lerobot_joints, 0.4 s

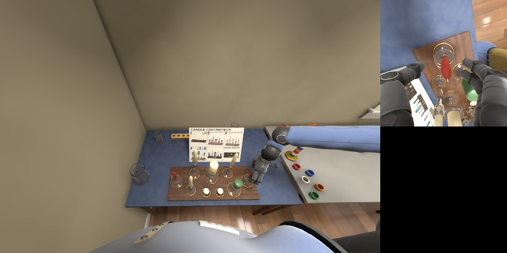R joints 85 69 -123 122 -58 -19 -20, 473 -429 153, -4 2 -100, -93 37 4, 85, tips 0 -55 177, 15 53 178, -15 53 178. Torso joints 910. Base. Camera 135 -10 985, 68 0 -74, -1 -100 -1
{"j1.pos": 85.0, "j2.pos": 68.9, "j3.pos": -123.1, "j4.pos": 122.5, "j5.pos": -58.3, "j6.pos": -18.9, "j7.pos": -20.3, "grip.pos": 56, "thumb_x.pos": 0.0, "thumb_y.pos": -54.6, "thumb_z.pos": 176.7, "index_x.pos": 15.2, "index_y.pos": 52.9, "index_z.pos": 177.8, "middle_x.pos": -15.2, "middle_y.pos": 53.3, "middle_z.pos": 177.9, "t1.pos": 910.1, "forward.pos": 0.0, "left.pos": 0.0, "turn_left.pos": 0.0}

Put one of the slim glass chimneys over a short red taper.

{"j1.pos": 89.1, "j2.pos": 70.0, "j3.pos": -124.1, "j4.pos": 124.8, "j5.pos": -60.9, "j6.pos": -17.4, "j7.pos": -18.6, "grip.pos": 56, "thumb_x.pos": 0.0, "thumb_y.pos": -54.5, "thumb_z.pos": 176.6, "index_x.pos": 15.2, "index_y.pos": 53.1, "index_z.pos": 177.8, "middle_x.pos": -15.2, "middle_y.pos": 53.8, "middle_z.pos": 177.9, "t1.pos": 910.3, "forward.pos": 0.0, "left.pos": 0.0, "turn_left.pos": 0.0}
